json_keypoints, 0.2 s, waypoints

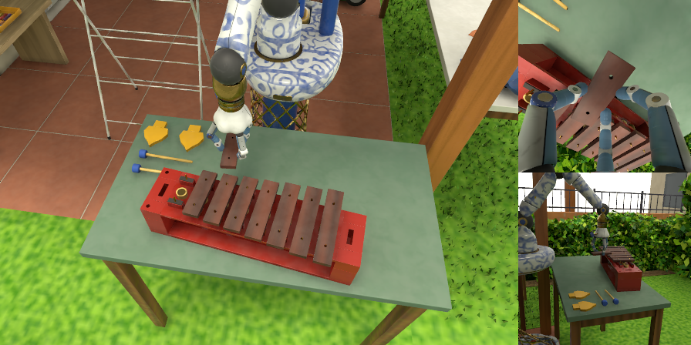R 502 -56 189, 0 1 -100, -6 100 1, 43, tips 0 -36 147, 22 14 145, -21 14 145. Base. Camera 1114 102 901, -60 -9 -79, -16 99 0
{"arm": {"points": [502.4, -56.9, 309.1, 503.8, -87.3, 188.9, 500.0, -24.8, 189.4], "thumb": [0.0, -36.4, 147.0], "index": [22.1, 14.4, 144.6], "middle": [-20.8, 14.2, 144.6]}, "base": [0.0, 0.0, 0.000]}

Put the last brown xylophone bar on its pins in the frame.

{"arm": {"points": [538.5, -89.4, 325.8, 538.3, -112.9, 205.8, 538.2, -65.3, 205.9], "thumb": [0.0, -23.5, 143.5], "index": [23.8, 5.9, 143.7], "middle": [-22.1, 5.9, 143.4]}}
